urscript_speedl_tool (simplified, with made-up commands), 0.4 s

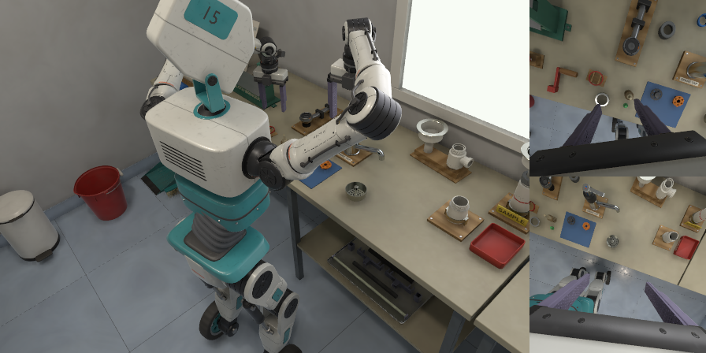R 176 702 988, 0 100 0, 77 0 -64, 128. L -68 938 1466, 0 100 -1, 90 0 -44, 76. Base. Camera 1133, -8 67 74, 99 11 0

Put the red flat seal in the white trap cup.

right: speedl(in_tool([0.000, 0.000, 0.000, 0.00, 0.00, 0.00]), a=5)
right: rq_move(0)
left: speedl(in_tool([0.105, -0.118, 0.214, 0.00, 0.00, -0.17]), a=5)
left: rq_move(104)
set_base([0.000, 0.000, 0.000])
